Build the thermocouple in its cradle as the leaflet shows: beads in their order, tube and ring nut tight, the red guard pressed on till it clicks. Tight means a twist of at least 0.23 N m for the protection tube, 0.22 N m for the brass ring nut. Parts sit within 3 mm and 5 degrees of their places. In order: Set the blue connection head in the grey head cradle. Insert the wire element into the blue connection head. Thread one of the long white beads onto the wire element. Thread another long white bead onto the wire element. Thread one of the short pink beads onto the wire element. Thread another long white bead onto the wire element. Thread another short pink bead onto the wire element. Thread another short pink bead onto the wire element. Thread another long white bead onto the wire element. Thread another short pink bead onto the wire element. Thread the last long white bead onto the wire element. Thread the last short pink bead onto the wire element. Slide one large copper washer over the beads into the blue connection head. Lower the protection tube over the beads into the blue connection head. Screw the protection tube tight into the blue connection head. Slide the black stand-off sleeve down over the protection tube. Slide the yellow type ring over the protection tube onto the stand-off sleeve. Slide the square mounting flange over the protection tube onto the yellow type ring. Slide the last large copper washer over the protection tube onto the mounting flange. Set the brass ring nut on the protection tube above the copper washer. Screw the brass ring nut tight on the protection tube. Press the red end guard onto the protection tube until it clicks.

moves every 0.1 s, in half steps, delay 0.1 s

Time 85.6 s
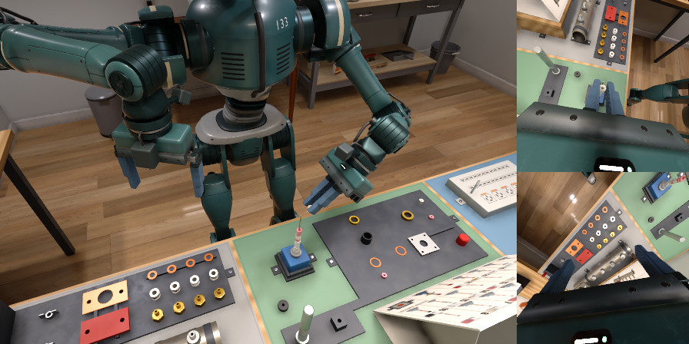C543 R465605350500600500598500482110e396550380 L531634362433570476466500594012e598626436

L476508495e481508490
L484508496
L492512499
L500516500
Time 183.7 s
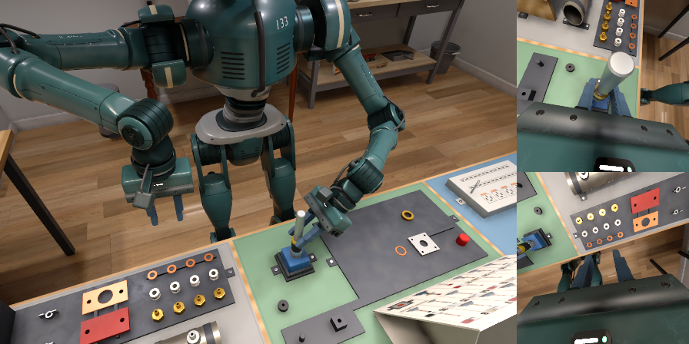C543 R462624348496600500404496473036e396556378 L525660360433570476466500594026e597630440

L500504500500500500510
hold
hold
hold
hold
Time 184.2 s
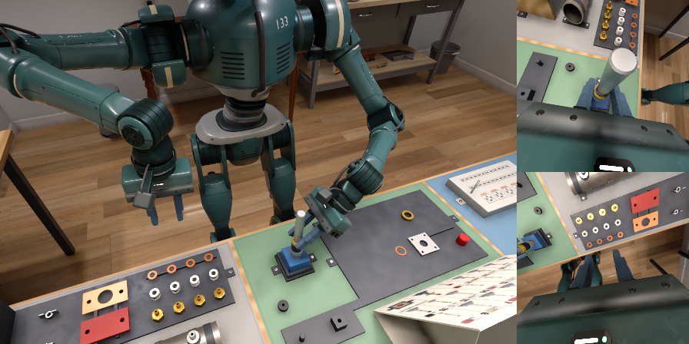C543 R462624348496600500404496473036e396556378 L525661360433570476466500594033e596630440

L500498500
hold
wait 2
L517496506
L541494513500500500538
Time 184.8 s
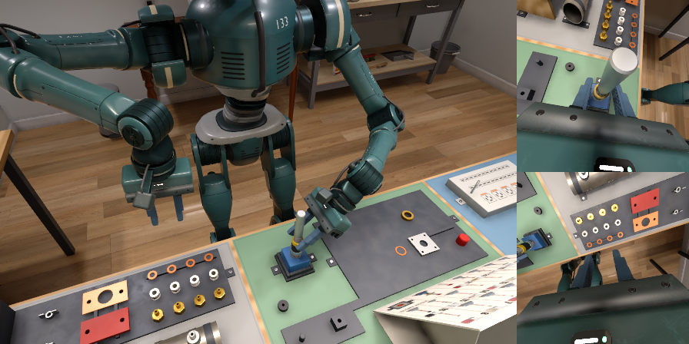C543 R462624348496600500404496473036e396556378 L525661360433570476466500594036e596630440

L568500520
L588506522
L601512517
L603520514500502500500
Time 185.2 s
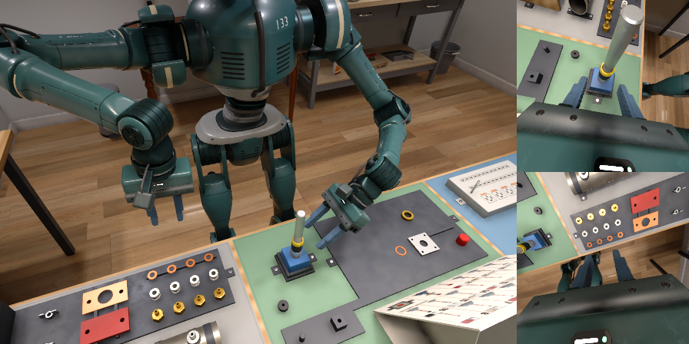C543 R462624348496600500404496473036e396556378 L538661364433570476466500594060e604628447

L605524514
L605522514
L605522514
L603522514
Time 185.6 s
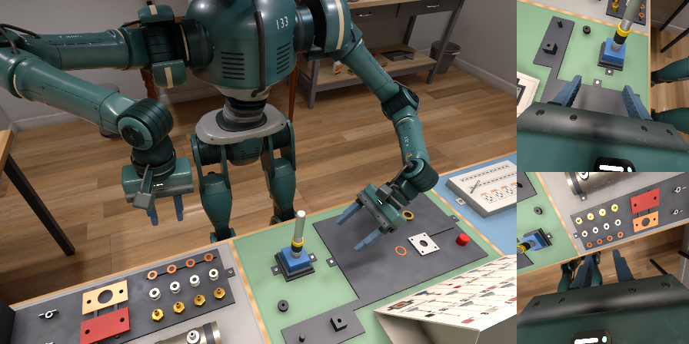C543 R462624348496600500404496473036e396556378 L561666366433570476466500594074e610624454

L603522514500500498500
L603522514
L605522514
L605522514
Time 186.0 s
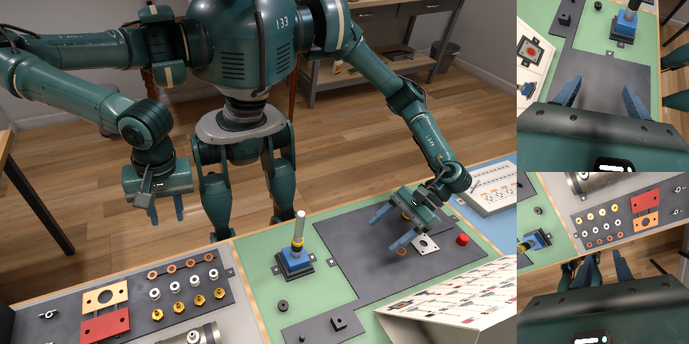C543 R462624348496600500404496473036e396556378 L584671369433571477467500594074e613621456

L603522514
L599522513
L583520511
L563516509500502500500
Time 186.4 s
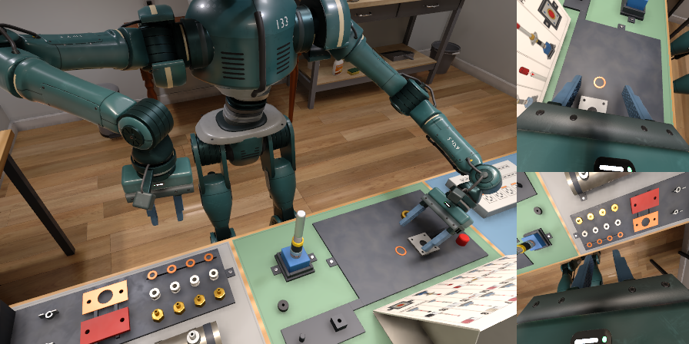C543 R462624348496600500404496473036e396556378 L606675372433570477467499594074e614618452

L540510506
L522506502500500498500
L512504501
hold
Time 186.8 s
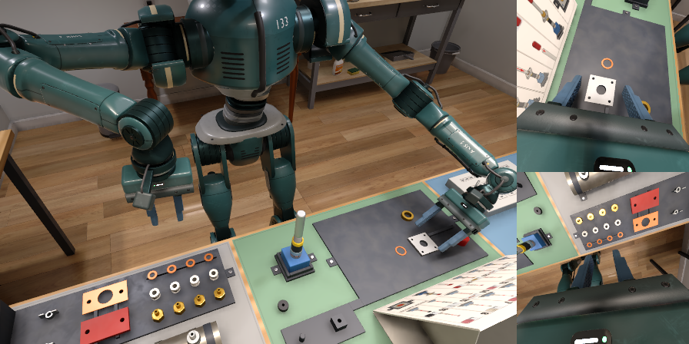C543 R462624348496600500404496473036e396556378 L616678374433570477468500595074e613616445

hold
hold
L494512499500500500496
L486524498500500500492
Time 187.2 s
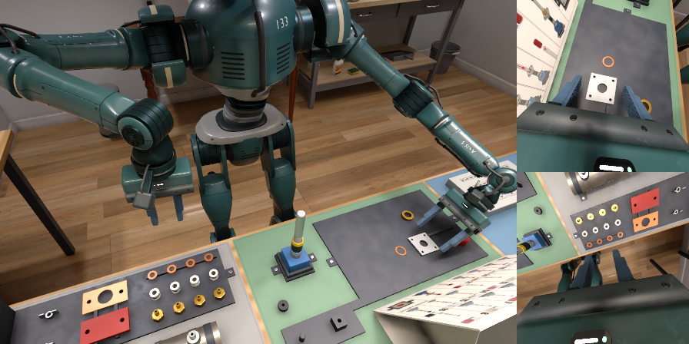C543 R462624348496600500404496473036e396556378 L616678373433571477468500595074e613615445

L484528498500502500500
L490524501
L496518500
L500512500
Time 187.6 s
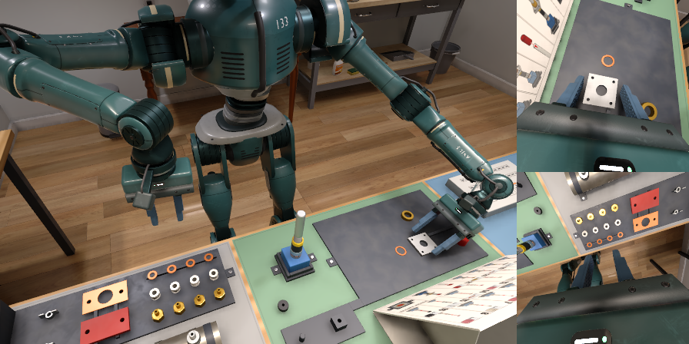C543 R462624348496600500404496473036e396556378 L614683373433571478468500595066e611617443

L502506500
L500502500
hold
L500500500500500500483
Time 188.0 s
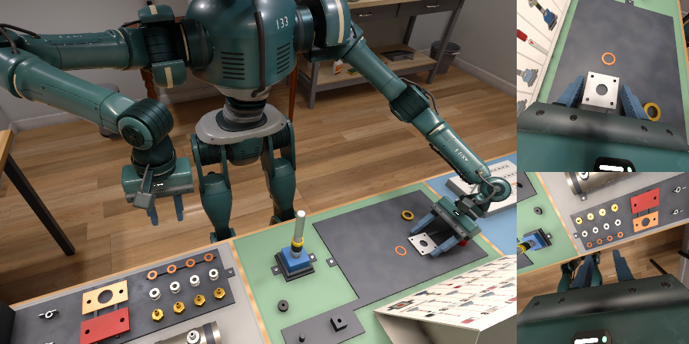C543 R462624348496600500404496473036e396556378 L613685373433571478468500595066e610617442

hold
hold
hold
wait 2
L498480500
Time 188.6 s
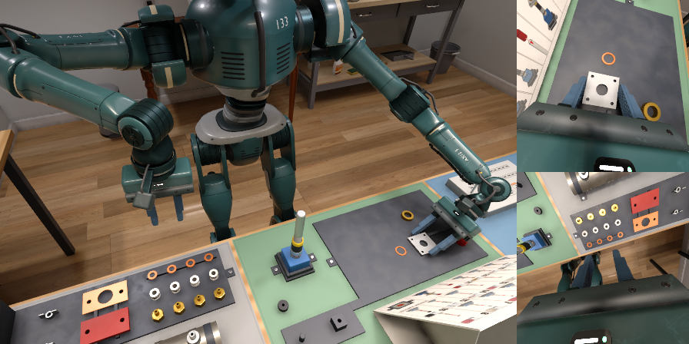C543 R462624348496600500404496473036e396556378 L614685373433571478468500595057e610617442

L494458499
L476436497
L448424494
L424428494
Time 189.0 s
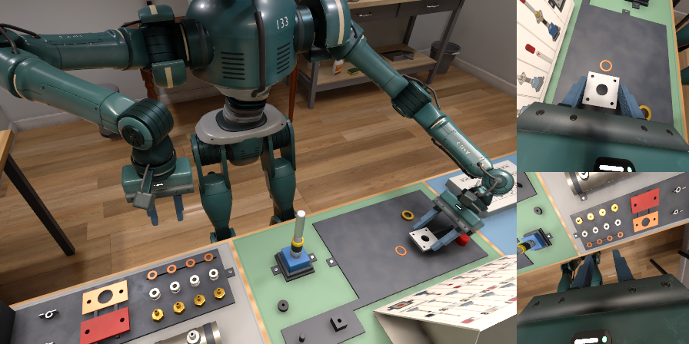C543 R462624348496600500404496473036e396556378 L611677373433571478468500595057e614617449

L410436492e510506539
L407442490500500502500
L407442490
L407442490500498502500
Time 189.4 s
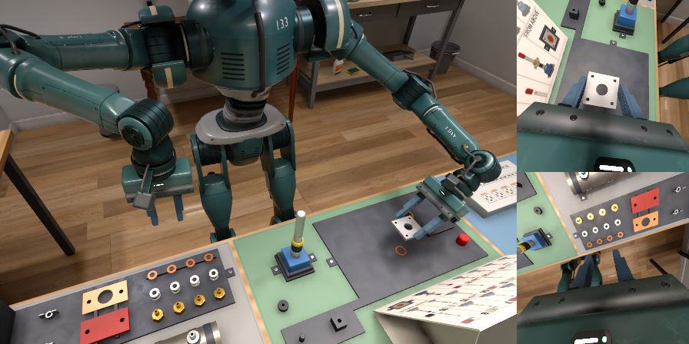C543 R462624348496600500404496473036e396556378 L594663371433571477468500595057e617617458

L404442491
L406442492
L407442490
L407444490
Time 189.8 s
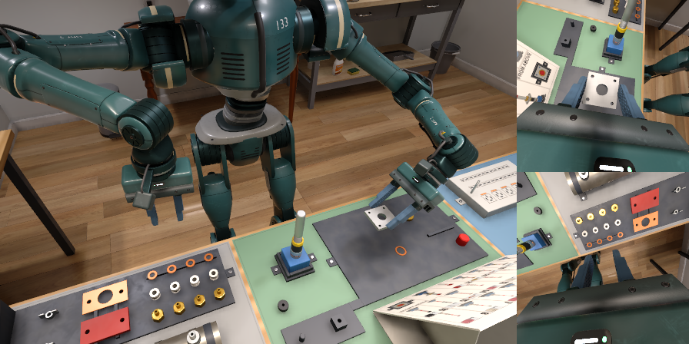C543 R462624348496600500404496473036e396556378 L573650369433571476467500594057e617616457

L407444490
L407446490
L405450485500498500500
L400462479
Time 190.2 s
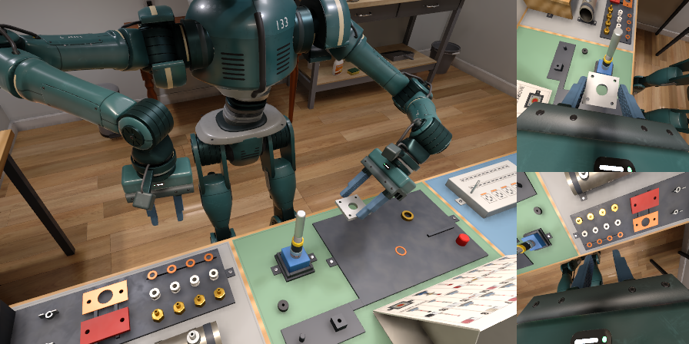C543 R462624348496600500404496473036e396556378 L553638367433571476467500594057e614616449

L402478475
L414490474500500502500
L436498477
L459502485
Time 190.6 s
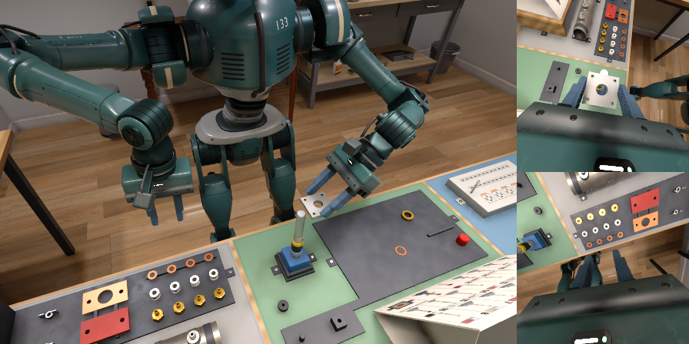C543 R462624348496600500404496473036e396556378 L533632363434571476466500594057e607618437

L479502492
L492500495
L496500498
hold
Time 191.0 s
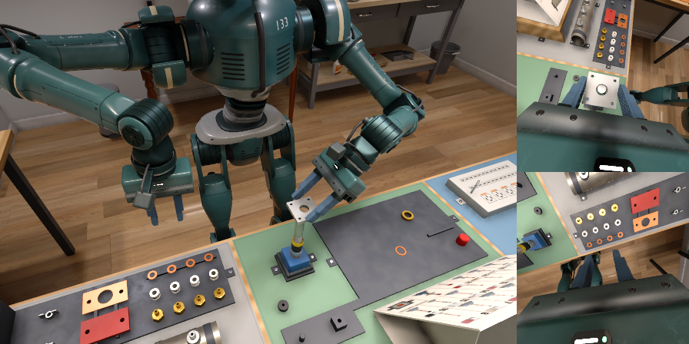C543 R462624348496600500404496473036e396556378 L527632360433571476466500594057e603618433

hold
hold
L500502500500494500500
L498504500500486500500
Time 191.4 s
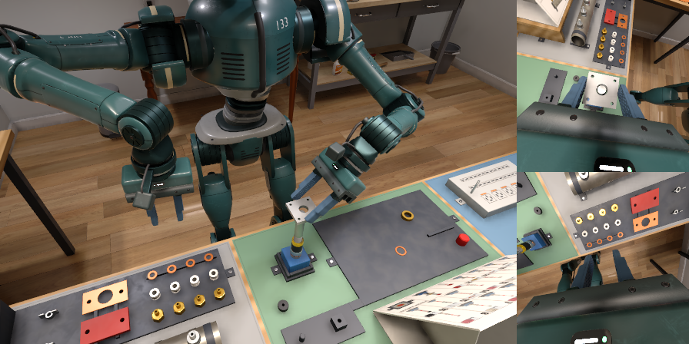C543 R462624348496600500404496473036e396556378 L526633360434571475465500594057e603618433

L496504500500486500500
L498506500500488500500
L500510500
L500516500
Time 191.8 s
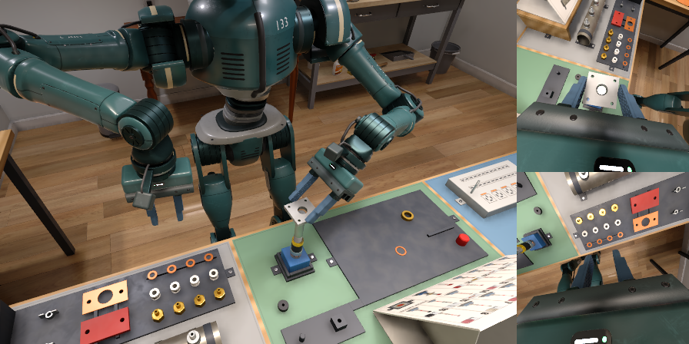C543 R462624348496600500404496473036e396556378 L526634360436571469456500590057e603619434

L500526500
L500540500
L500560500
L502578500
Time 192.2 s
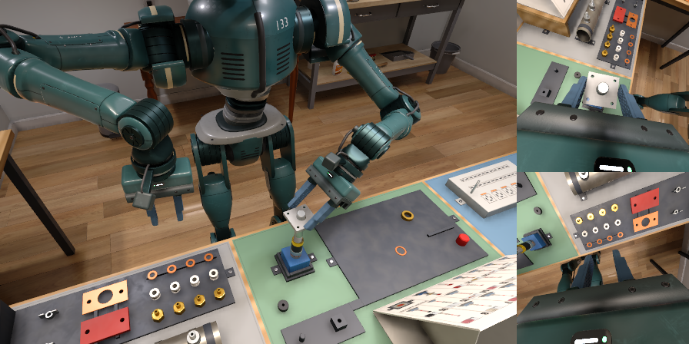C543 R462624348496600500404496473036e396556378 L526641360436571469457500590057e603622436

L502580500e485530525
L502568500e484526518
L502544500
L502524500
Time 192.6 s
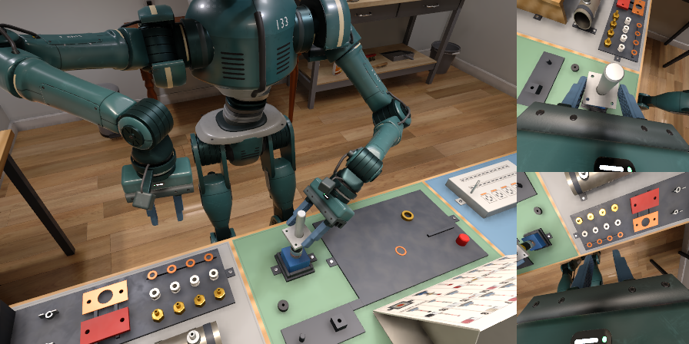C543 R462624348496600500404496473036e396556378 L526656360436570469457500590057e600627441

L500510500
L500504500500500500513
hold
hold
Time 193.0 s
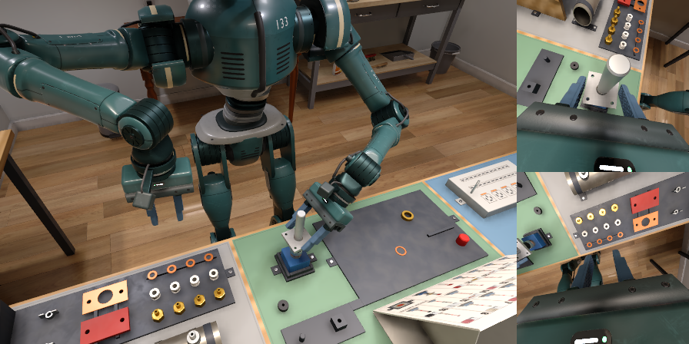C543 R462624348496600500404496473036e396556378 L526659360436570469457500590065e600629441

hold
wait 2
L502484500
L506468503
L530470515
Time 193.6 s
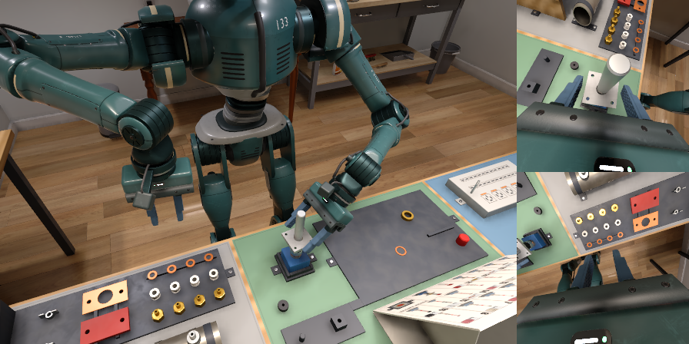C543 R462624348496600500404496473036e396556378 L526657360436570469457500590070e600628441

L559484529500498500500
R502498500 L585504530500494500500
L598520521500488500500
L603534514500484500500
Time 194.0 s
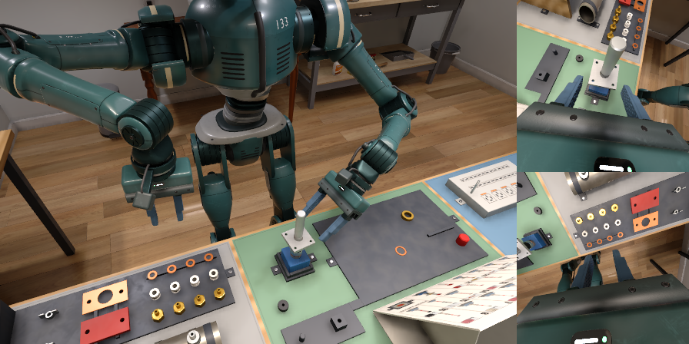C543 R462624348496600500404496473036e396556378 L538654365437571468455500589070e607625449

L606540510500482500500
L606542508500480500500
L604540506500480500476
L604540506500482500500
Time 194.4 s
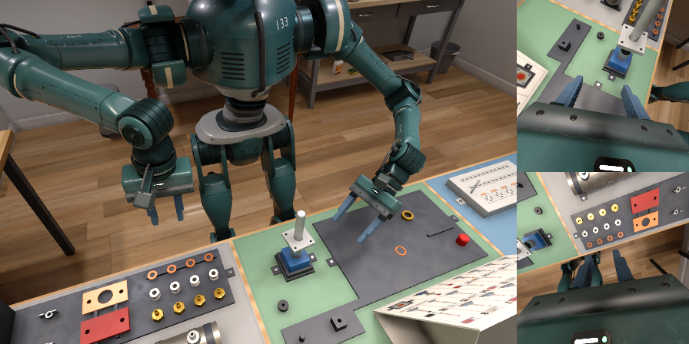C543 R462624348496600500404496473036e396556378 L560662367442570460443500582070e614622461

L604542508500482500500
L606542508500480500500
L604540508500480498500
L588534506500484498500
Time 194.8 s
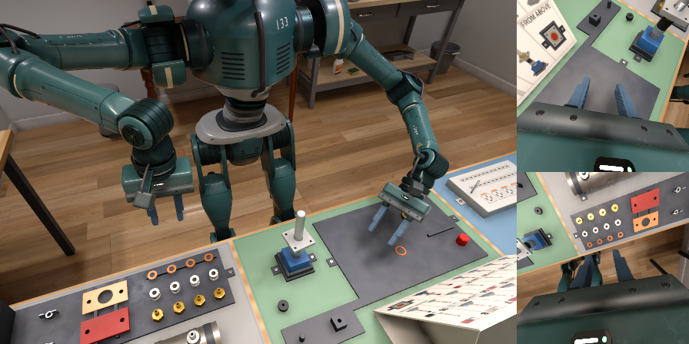C543 R462624348496600500404496473036e396556378 L583671368448570452432500573046e616620469

L570528506500486500500
L544518503500492500500
L524510501500496500500
L510504499
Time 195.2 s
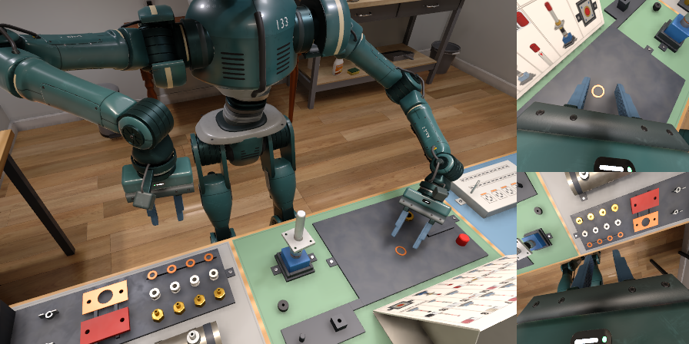C543 R462624348496600500404496473036e396556378 L598677369453570447425500566046e616620471

L504502500500498498500
hold
L500500502500500500500
hold
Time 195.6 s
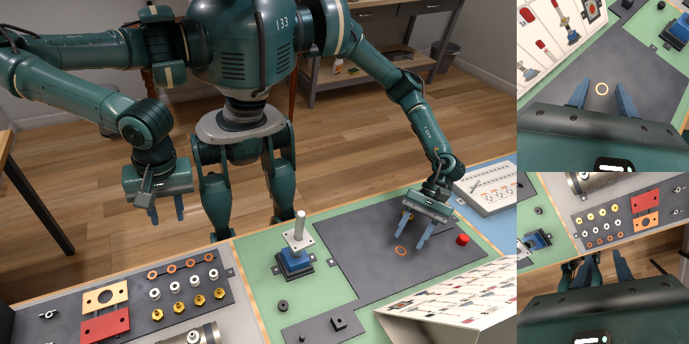C543 R462624348496600500404496473036e396556378 L600678369454571446424500565046e616620471

hold
L494514497500500500492
L491528495
L489534495
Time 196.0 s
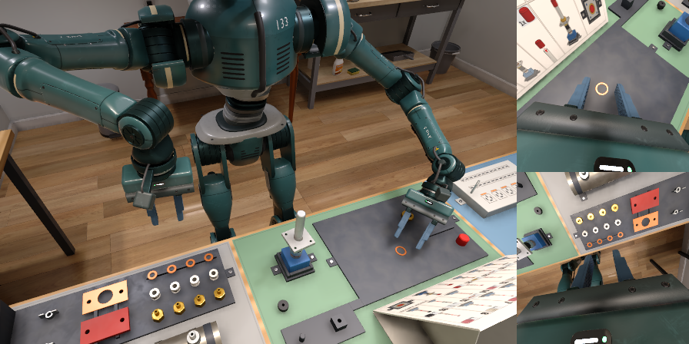C543 R462624348496600500404496473036e396556378 L599679369454570446424500565042e616620471

L492530495
L496522498
L500514500
hold
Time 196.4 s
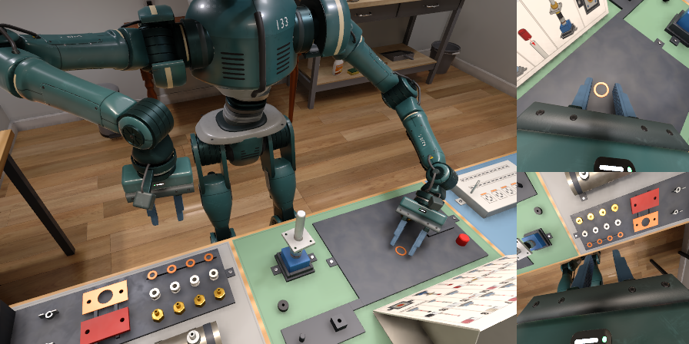C543 R462624348496600500404496473036e396556378 L598685368453570446424500566038e614624469

L500506500
L500506500502500500483
hold
L500506500500500498500
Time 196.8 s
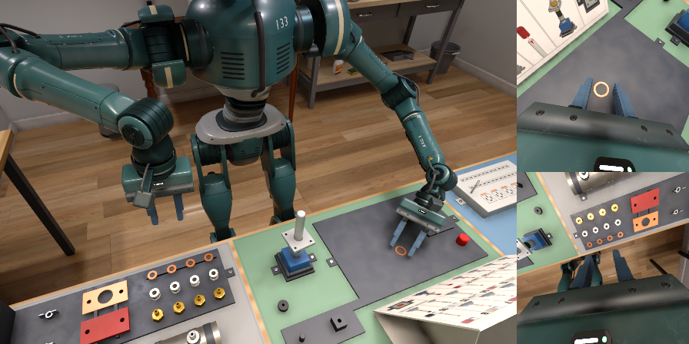C543 R462624348496600500404496473036e396556378 L597685368453570447425499566034e613624469

L504504498
hold
hold
L502486500500500498493
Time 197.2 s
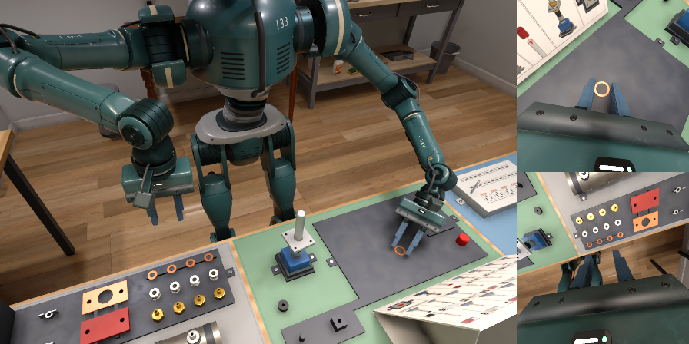C543 R462624348496600500404496473036e396556378 L597685368453570446424500566027e613624469

L496462500500500500504
R500500500 L478436498500504500500
L458426497500510500500
L434426495500518500500
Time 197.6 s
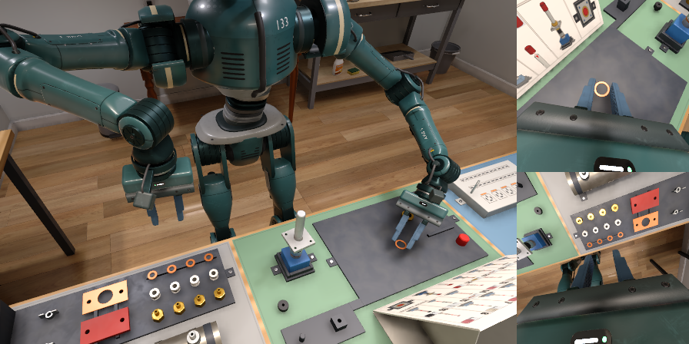C543 R462624348496600500404496473036e396556378 L594676368453571447426500567027e616621470

L418432495500522502500
L410434494500522500500
L410436494502522500500
L410436492502522502500
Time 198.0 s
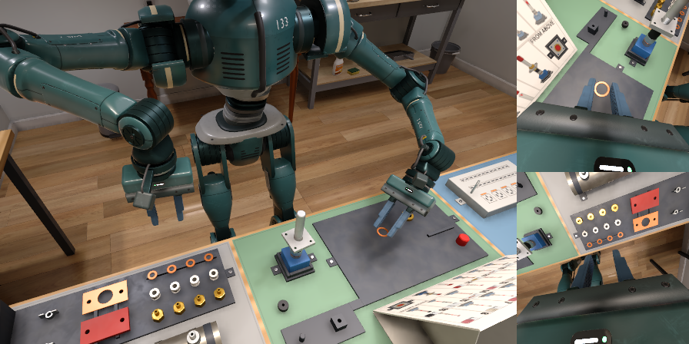C543 R462624348496600500404496473036e396556378 L577661367446571455437500578027e618617467

L410436492500522502500
L412436494500522500500
L412434494500522500500
L412436494500524500500
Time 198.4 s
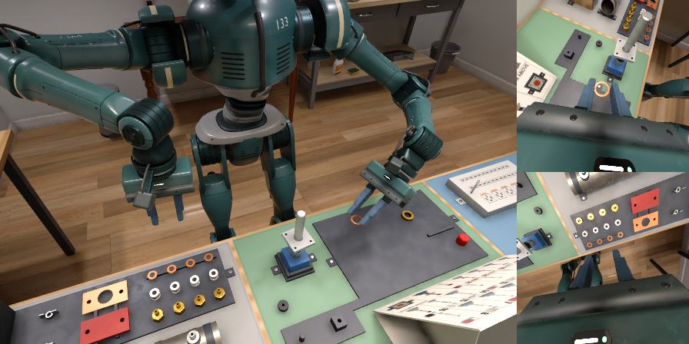C543 R462624348496600500404496473036e396556378 L558647366439571465450500587027e616617457

L412440492500524500500
L411450488500518502500
L411462484500512502500
L422480481
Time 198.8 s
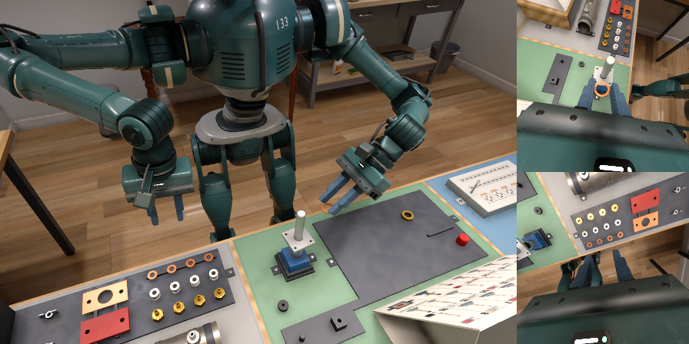C543 R462624348496600500404496473036e396556378 L539635364434571475464500593027e611616443

L438492481500502500500
L461500486
L479502492
L490502497
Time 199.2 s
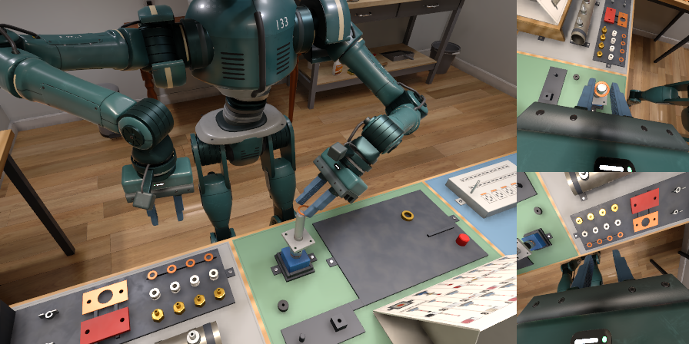C543 R462624348496600500404496473036e396556378 L527633361434571476466500594027e605617433

L496500498
hold
hold
hold
L500506500
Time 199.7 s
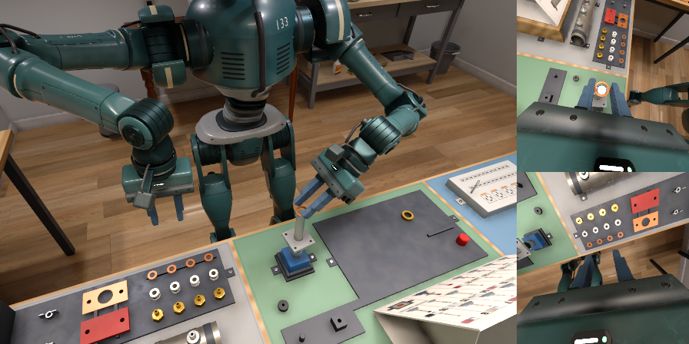C543 R462624348496600500404496473036e396556378 L526633360434571476466500594027e604617432

L502512502
L502514502
L500516500
L500528500e493516509
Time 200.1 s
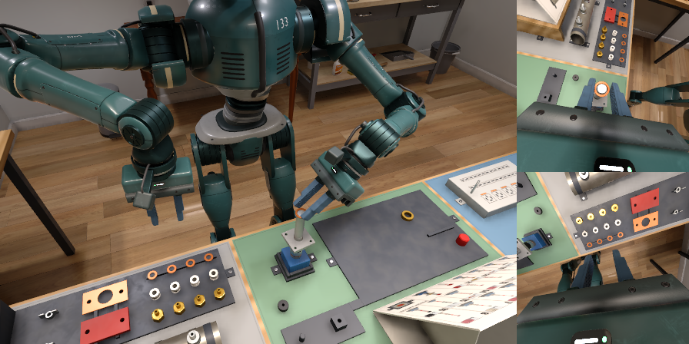C543 R462624348496600500404496473036e396556378 L526635360433571476466500594027e604618433

L502544500
L502572500
L502600500
L500586500
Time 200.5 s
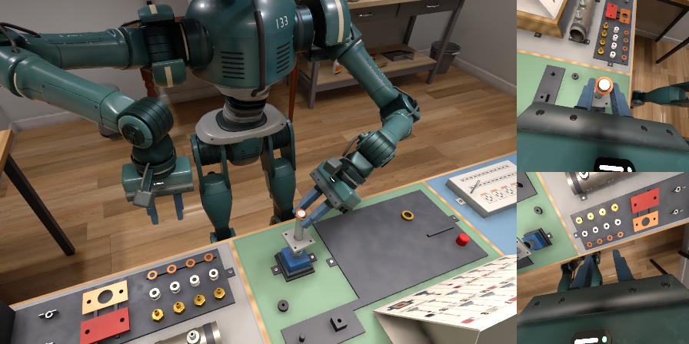C543 R462624348496600500404496473036e396556378 L526645361433570476466500594021e603621436

L500552500
L502526500
hold
L500500498
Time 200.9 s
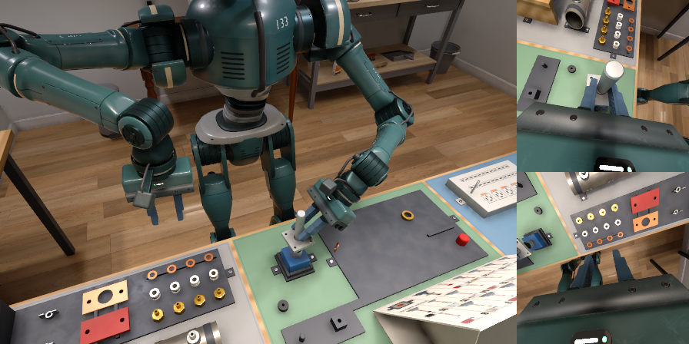C543 R462624348496600500404496473036e396556378 L526655360433570476466500594021e601625438

hold
L500500500
hold
hold
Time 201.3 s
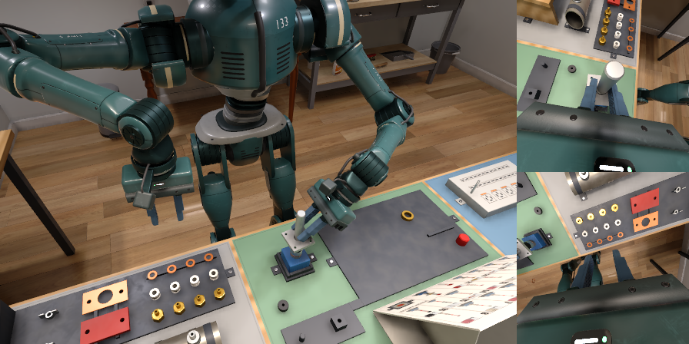C543 R462624348496600500404496473036e396556378 L526655360433571476466500594021e601625438

hold
hold
hold
hold
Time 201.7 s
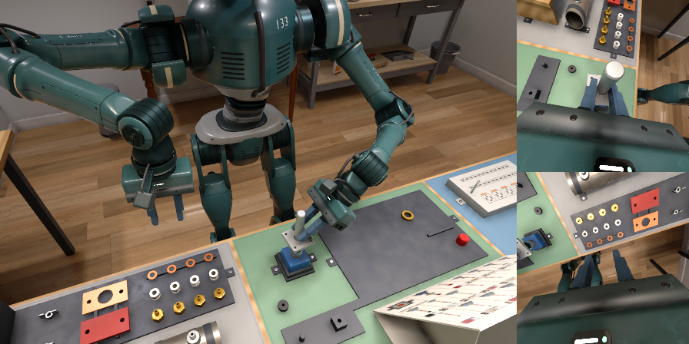C543 R462624348496600500404496473036e396556378 L526655360433571476466500594021e601625438

hold
hold
hold
hold
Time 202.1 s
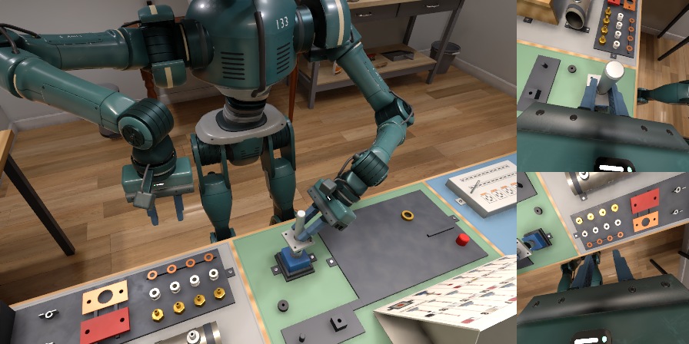C543 R462624348496600500404496473036e396556378 L526655360433571476466500594021e601625438

L500500500500500500519
hold
hold
hold
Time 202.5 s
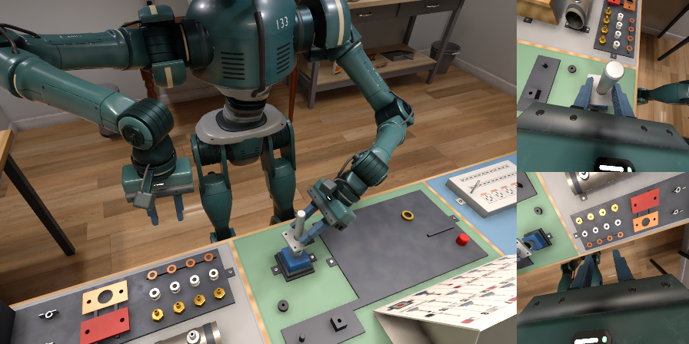C543 R462624348496600500404496473036e396556378 L526655360433571476466500594039e601625438

hold
L513496506
L531490511
L546484517
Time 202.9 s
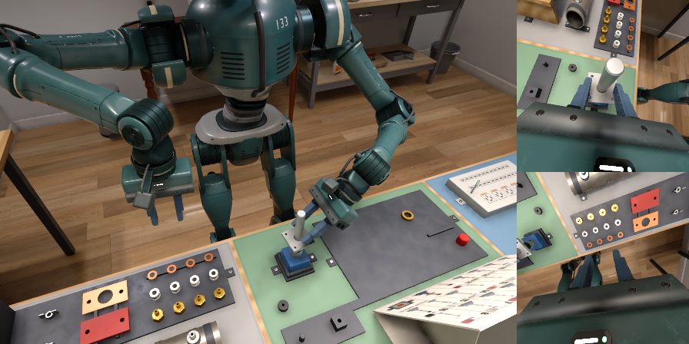C543 R462624348496600500404496473036e396556378 L528654361433571476466500594040e601625439

L556482522500500500506
L568482526
L579482529
L591482532
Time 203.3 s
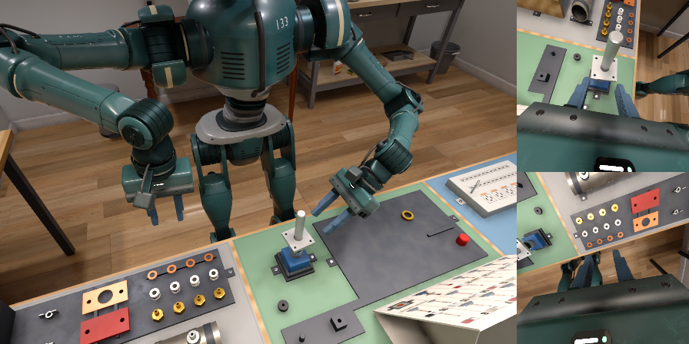C543 R462624348496600500404496473036e396556378 L541651366434571476466500594046e609622446

L597480535
L599480535
L599480535
L587484530
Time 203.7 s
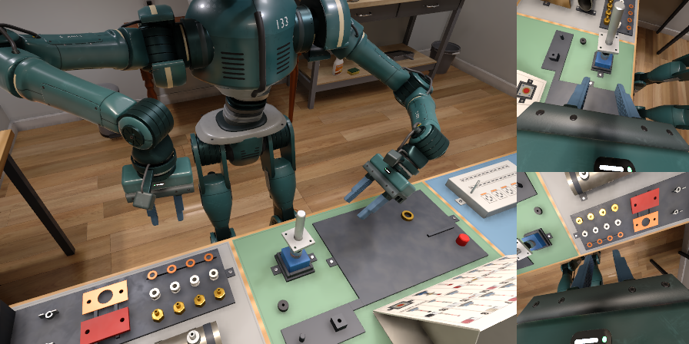C543 R462624348496600500404496473036e396556378 L563647373433571476466500594046e618615458

L568488524
L545492515
L525494509
L512498503
